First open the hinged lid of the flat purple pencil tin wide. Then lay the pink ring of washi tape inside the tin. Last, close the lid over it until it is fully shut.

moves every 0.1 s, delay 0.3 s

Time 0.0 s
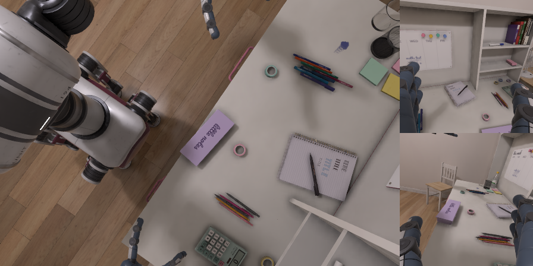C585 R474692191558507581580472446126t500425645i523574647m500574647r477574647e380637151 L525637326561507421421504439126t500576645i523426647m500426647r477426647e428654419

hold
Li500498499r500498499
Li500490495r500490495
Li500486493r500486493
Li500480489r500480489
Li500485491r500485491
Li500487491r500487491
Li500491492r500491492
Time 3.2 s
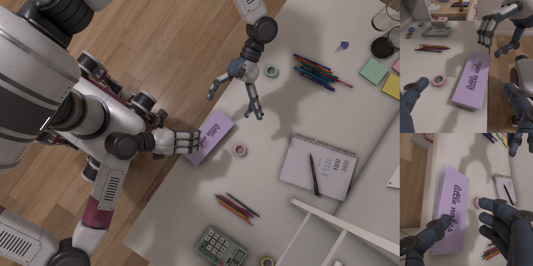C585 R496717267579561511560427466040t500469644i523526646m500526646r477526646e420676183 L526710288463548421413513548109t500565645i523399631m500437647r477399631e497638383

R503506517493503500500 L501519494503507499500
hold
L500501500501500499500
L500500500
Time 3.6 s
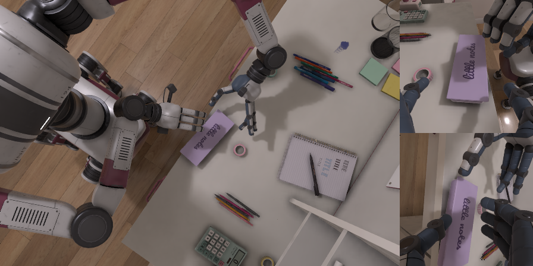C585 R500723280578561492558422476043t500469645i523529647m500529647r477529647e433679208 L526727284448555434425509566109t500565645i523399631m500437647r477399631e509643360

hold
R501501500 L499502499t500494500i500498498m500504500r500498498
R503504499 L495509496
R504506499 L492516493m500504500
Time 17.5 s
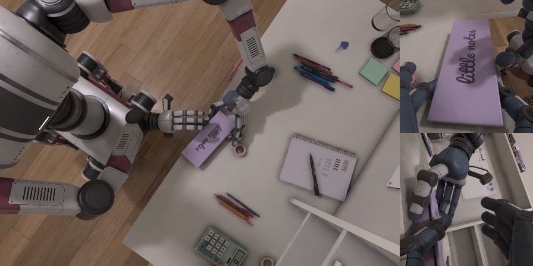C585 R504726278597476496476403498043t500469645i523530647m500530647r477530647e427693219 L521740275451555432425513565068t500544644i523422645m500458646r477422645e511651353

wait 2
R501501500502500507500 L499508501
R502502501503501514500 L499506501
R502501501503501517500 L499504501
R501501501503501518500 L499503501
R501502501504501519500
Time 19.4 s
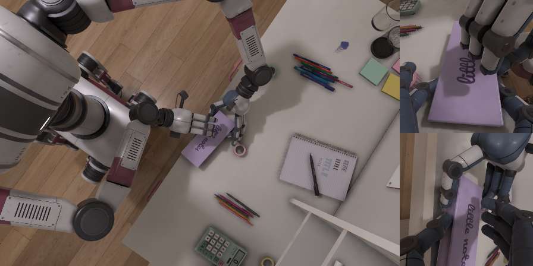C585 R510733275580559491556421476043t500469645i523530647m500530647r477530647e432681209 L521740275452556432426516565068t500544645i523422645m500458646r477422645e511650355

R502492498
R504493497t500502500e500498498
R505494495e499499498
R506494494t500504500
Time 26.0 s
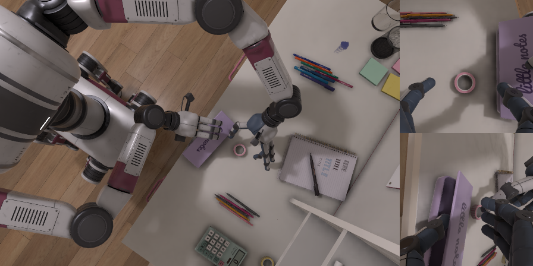C585 R513727272579561492558422476044t500469645i523530647m500530647r477530647e433677206 L540727258462579452424503565090t500555645i523398630m500447646r477398630e513636329

L497516496t500490500m500512500
L496519495t500490500m500512500
L497517496t500491500m500511500
L498515498t500494500m500505500
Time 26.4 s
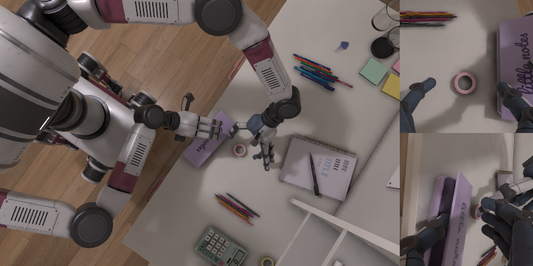C585 R513727272579561492558422476044t500469645i523530647m500530647r477530647e433677206 L539731257461579452424503565082t500552645i523398630m500452646r477398630e513638327

L499513499t500495500m500505500
L500512499t500494500
L500510499t500501500m500507500
L500506500t500498500m500501500
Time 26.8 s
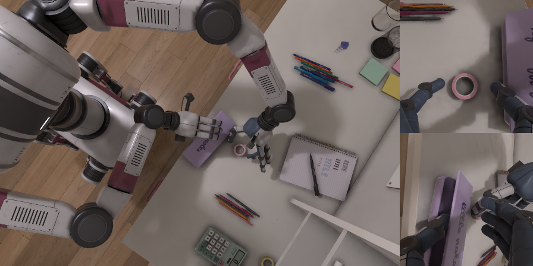C585 R513727272579561492558422476044t500468645i523530647m500530647r477530647e433677206 L538737256461579452424503565064t500543645i523398630m500461646r477398630e513643325

Lt500497500m500503500
Lm500498500
hold
hold
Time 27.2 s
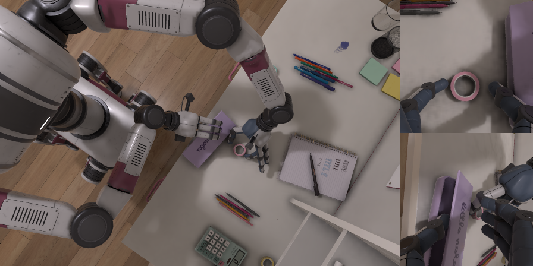C585 R513727272579561492558422476044t500468645i523530647m500530647r477530647e433677206 L539740256462579452424503565058t500541645i523398630m500465647r477398630e513645324

Lt500494501i500499498m500502501r500498498
Lt500497502
L500500500500501500500t500497502r500499499
Lt500497501i500501501m500502501
Lt500495501i500502502m500502501
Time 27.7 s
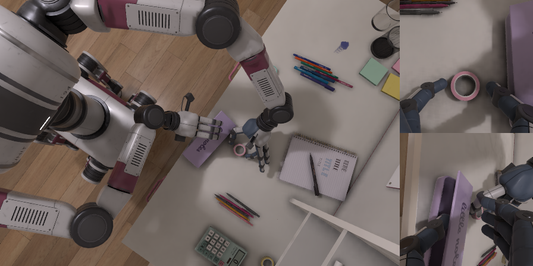C585 R513727272579561492558422476044t500468645i523530647m500530647r477530647e433677206 L539740256462579452424503565054t500537645i523398629m500465647r477397629e513645324

Lt500494500m500502501
Lt500494500i500501501m500502501
Lt500494500m500502501
Lt500494500m500503501
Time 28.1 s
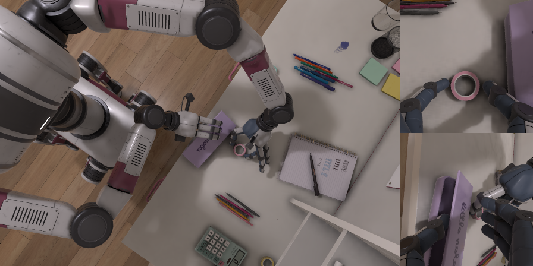C585 R513727272579561492558422476044t500468645i523530647m500530647r477530647e433677206 L539740256461579452425503566047t500532647i523399630m500467648r477396628e513645324

Lt500494500i500499500m500504500
Lt500494500m500504500
Lt500494500i500498499m500505500
Lt500493499i500498498
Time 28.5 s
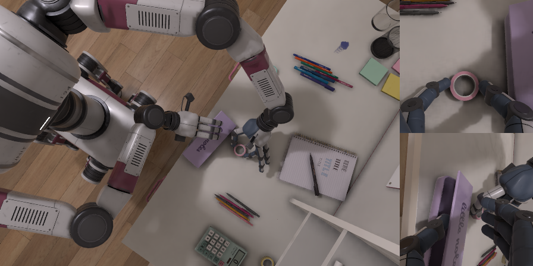C585 R513727272579561492558422476044t500468645i523530647m500530647r477530647e433677206 L539740256461579452425503566039t500526647i523399630m500470649r477396628e513645324

R499500499 L500494500t500493499
R498499499499501501500 L500483501t500494499m500506499
R499496497 L505474506500498500500t500495499m500507499
R501491495 L514472516500496500500
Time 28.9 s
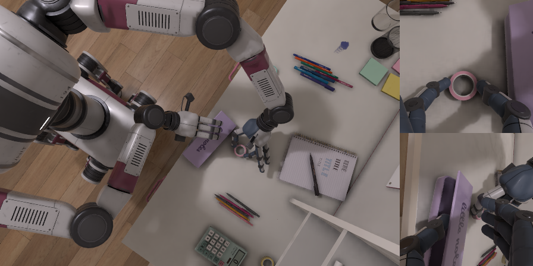C585 R513727272579561492558422476044t500468645i523530647m500530647r477530647e433677206 L539740256461579452425503566037t500524647i523398629m500469650r477396628e513645324

R503488491 L522477527500495500500e500490524
R504486489 L527486535500493500500
R505485487 L521494541500489500500
R507483483 L507497542500485500500
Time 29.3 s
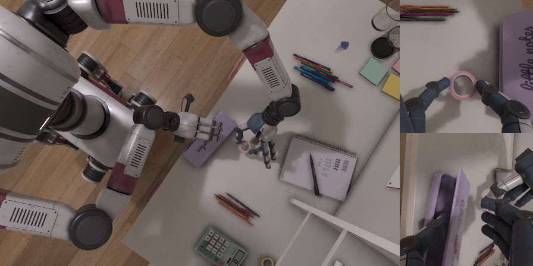C585 R513724270578562491559423476044t500468645i523530647m500530647r477530647e433675204 L544728262464579450422503562037t500523647i523398630m500468650r477396628e513638332

R508484481e497491485 L490498539500483500500
R510485479e496492485 L476499535500482500500
R510490479 L470500528500482500500
R510494480 L471500519500482500500
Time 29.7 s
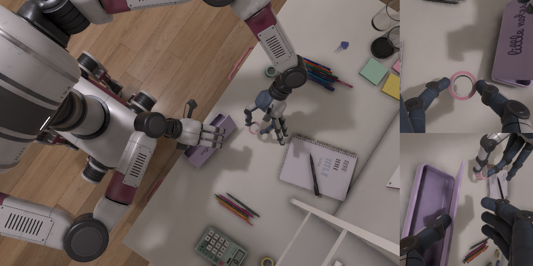C585 R515718264578562491559423476044t500468645i523530647m500530647r477530647e433671200 L549726277473579445412503548037t500523647i523398630m500468650r477396628e512635343

R509497483 L473501510500483501500
R509499485 L475501502500483501500
R506500489 L478501496500482501500
R503500495 L480501491500482500500
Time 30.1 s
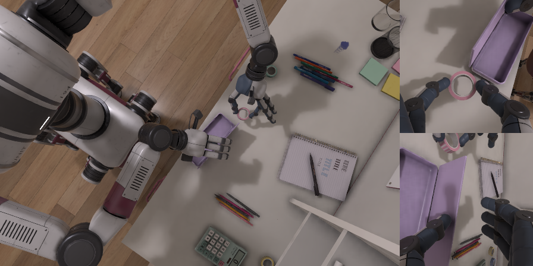C585 R519714256578562491559423476044t500468645i523530647m500530647r477530647e432668195 L538726287489579439403504523037t500523647i523398630m500468650r477396628e506626364

R496499503 L481502488500482500500
R487497512e500504502 L483502485500482500500
R476495519501500500500e500505502 L484502483500482500500
R466493522502501500500e499505501 L484501482500482500500
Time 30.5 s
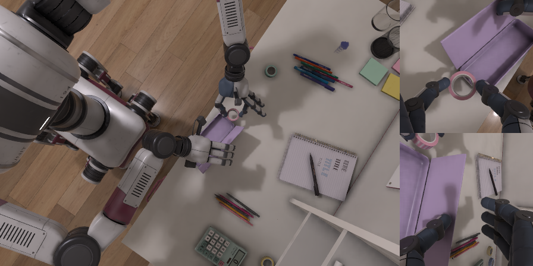C585 R521714252578562491559423476044t500468645i523530647m500530647r477530647e431667193 L529727285505578438400504496037t500523647i523398630m500468650r477396628e503621368

R459495515505502501500e494507494 L483501482500482500500
R456497502509503502500e486510483 L483502483500482500500
R455499488512505503500e477512472 L484502483500483500500
R455500481514505503500e470513467 L486501484500484500500
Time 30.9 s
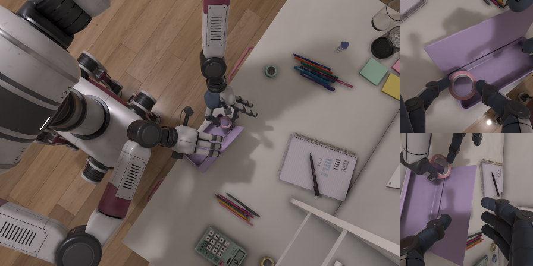C585 R507712260578562492559424472044t500468645i523530647m500530647r477530647e430669192 L521728277523578443406503467037t500523647i523398630m500468650r477396628e506618359

R460501480513505503500e469511469 L490501489500488500500
R469501483510504503500e474509475 L495501495
R481501489507503502500e483505484
R491501496e492502493
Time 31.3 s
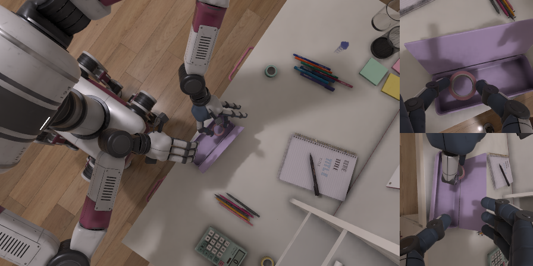C585 R489712254575566499559433455044t500468645i523530647m500530647r477530647e419674180 L515728271535579450416503446037t500523647i523398630m500468650r477396628e509620349

Re498500499
R500500500
hold
hold
